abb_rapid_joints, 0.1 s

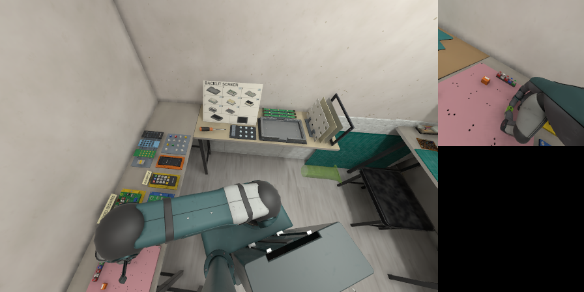R joints -86 62 99 -21 27, 71 595 830, -26 10 -96, 42 91 -2, 3, tips 17 33 107, 18 59 108, 6 43 68. Torso joints 745. Base. Camera 6 151 1683, 51 -18 -84, -32 -95 0
MoveAbsJ [-86.2,62.4,99.2,-20.8,26.8], vmax, fine, tool0;
g_MoveTo 3.2;
Set_thumb [17.4,32.7,106.6];
Set_index [18.2,58.6,108.0];
Set_middle [6.4,43.4,68.5];
Set_torso [745.3];
Set_base [0.0,0.0,0.0];

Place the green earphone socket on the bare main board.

MoveAbsJ [-86.2,57.7,102.2,-19.0,26.8], vmax, fine, tool0;
g_MoveTo 0.6;
Set_thumb [17.4,33.6,105.1];
Set_index [18.4,56.4,106.5];
Set_middle [6.3,43.4,68.9];
Set_base [-0.3,0.0,0.0];
